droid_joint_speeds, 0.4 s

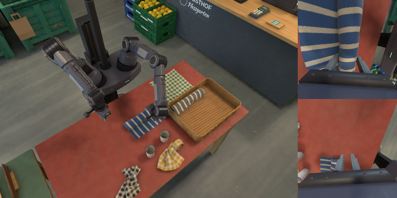R joints 3 19 -1 109 -25 53 87, 419 -267 171, 1 0 -100, -97 -25 -1, 20. L joints -7 79 17 50 -23 94 -60, 490 25 37, -58 1 -81, -81 1 58, 59. Torso joints 533. Base. Camera 1085 -428 1216, -47 36 -80, 62 78 -1

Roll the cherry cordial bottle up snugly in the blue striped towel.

[0.00, 0.00, 0.00, 0.00, 0.00, 0.00, 0.00, 0.82, -0.02, 0.00, 0.00, -0.10, 0.01, 0.09, -0.02, 0.46, 0.000, 0.000, 0.000, 0.000]
